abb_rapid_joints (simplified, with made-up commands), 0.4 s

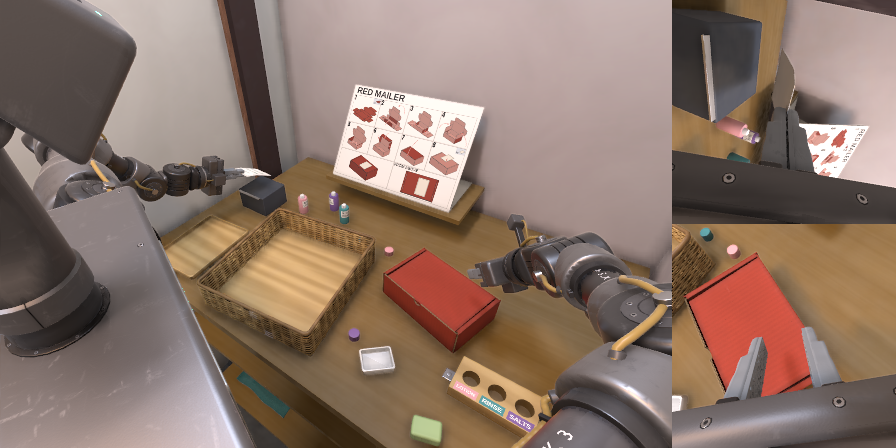R joints 95 7 -126 64 -15 22 -85, 690 30 159, 20 64 -74, 95 -31 0, 36. L joints 55 97 -112 86 38 -2 8, 430 765 168, 92 20 -33, 32 6 95, 0. Torso joints 795. Base. Camera 132 -267 751, 42 66 -62, 82 -57 -5
T_ROB_R: MoveAbsJ [95.2,7.3,-125.6,64.5,-14.9,21.6,-84.8], v10, fine, tool0;
T_ROB_R: g_MoveTo 35.7;
T_ROB_L: MoveAbsJ [54.6,97.0,-112.0,86.1,37.6,-1.6,7.9], v10, fine, tool0;
T_ROB_L: g_MoveTo 0.0;
Set_torso [795.1];
Set_base [0.0,0.0,0.0];

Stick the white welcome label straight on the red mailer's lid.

T_ROB_L: MoveAbsJ [54.5,97.0,-112.0,86.0,37.7,-1.5,7.9], v10, fine, tool0;
T_ROB_L: g_MoveTo 0.3;
